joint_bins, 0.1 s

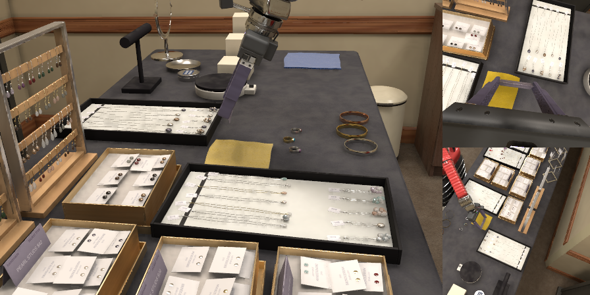R joints -52 57 51 19 54 -50, 476 703 861, -2 41 -91, 100 6 0, 90. Camera -457 549 1210, 89 16 -43, 17 -99 -3

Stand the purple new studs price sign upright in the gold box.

121 125 133 125 124 137 175
